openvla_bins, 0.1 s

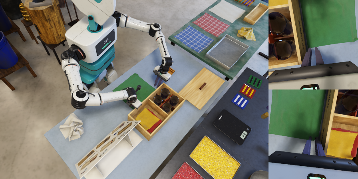R 0 125 1311, 8 39 92, 72 61 -32, 16. L 180 -30 1418, -18 62 76, -71 -62 33, 16. Base. Camera 1211, 4 -54 -84

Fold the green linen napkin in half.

127 123 123 124 127 130 31 127 124 123 129 131 126 31 128 128 128
